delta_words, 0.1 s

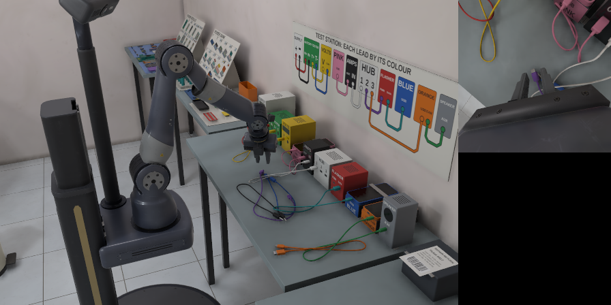R 88 778 1497, 11 91 40, 96 0 -27, 27. Base. Camera 1638, -2 45 89, 100 4 0

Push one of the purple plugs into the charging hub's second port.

R right 0 B500500500
